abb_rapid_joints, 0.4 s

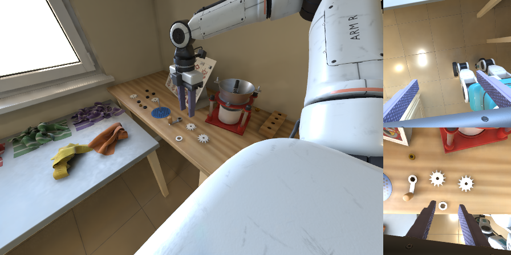R joints -31 135 22 99 126 -72 121, 448 -361 155, -1 -1 -100, -99 13 1, 50. L joints 3 125 39 123 -37 98 -130, 257 271 308, 0 0 -100, 0 -100 0, 128. Torso joints 392. Base. Head -46 43. Camera 128 -59 467, 51 -52 -68, -72 -70 0
T_ROB_R: MoveAbsJ [-30.6,134.7,22.4,98.7,126.0,-71.8,120.9], vmax, fine, tool0;
T_ROB_R: g_MoveTo 49.5;
T_ROB_L: MoveAbsJ [2.7,125.4,39.3,123.1,-37.4,98.4,-130.5], vmax, fine, tool0;
T_ROB_L: g_MoveTo 128.0;
Set_torso [392.4];
Set_base [0.0,0.0,0.0];
Set_head [-45.7,43.0];

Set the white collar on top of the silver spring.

T_ROB_R: MoveAbsJ [-44.5,137.1,28.0,101.1,119.8,-61.3,136.2], vmax, fine, tool0;
T_ROB_R: g_MoveTo 52.5;
T_ROB_L: MoveAbsJ [2.7,125.3,39.2,123.3,-37.5,98.3,-130.4], vmax, fine, tool0;
Set_torso [393.2];
Set_base [-0.1,0.0,0.0];
Set_head [-45.6,43.0];
